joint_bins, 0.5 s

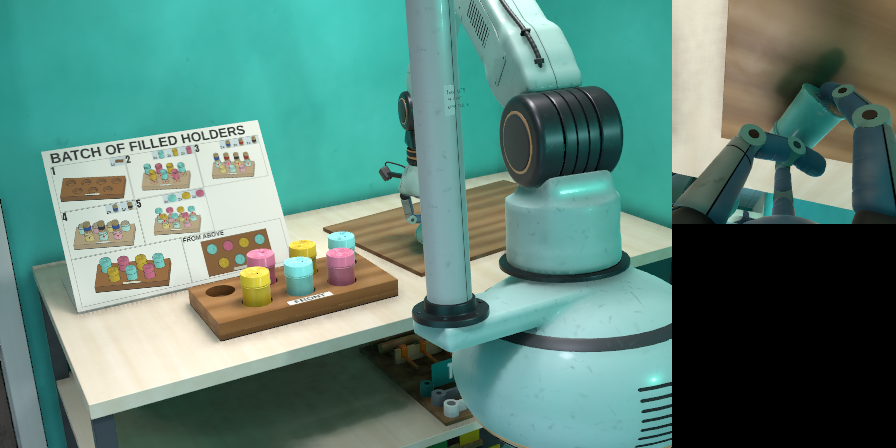R joints 11 41 103 2 29 83, 482 -102 44, 1 0 -100, -11 -99 0, 67, tips 0 28 103, 42 22 152, -43 23 151. Torso joints 302. Base. Camera -820 696 602, 86 -40 -33, -44 -90 -5

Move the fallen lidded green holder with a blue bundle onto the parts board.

128 123 132 129 129 88 92 128 128 128 128 128 128 128 128 128 128 128 128 128
